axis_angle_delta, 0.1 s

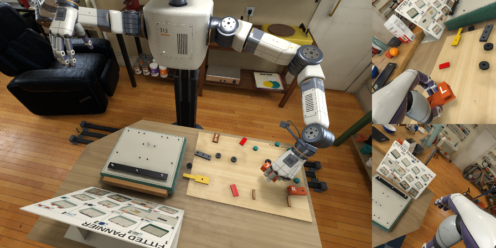R 408 -265 451, 0 0 -100, 100 0 0, 96, tips 15 -12 123, 21 106 124, 4 106 125, -13 107 122, -28 104 102. L 541 495 94, 0 0 -100, -74 67 1, 26, tips 15 -26 124, 24 -67 125, 6 -67 125, -10 -41 57, -22 -41 51. Base. Camera 889 216 772, -61 -14 -78, -21 98 -1

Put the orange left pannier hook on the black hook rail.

right position: 0.0 0.0 0.0
left position: 1.1 -4.9 2.8; rotation: -0.09 -0.04 1.00 5.0; gripper: 1.1; thumb: 0.3 -2.1 -0.7; index: -0.2 1.1 -0.3; middle: 0.0 0.9 -0.4; ring: -0.1 -0.1 -0.1; little: 0.0 -0.1 -0.1
base: 0.0 0.0 0.0
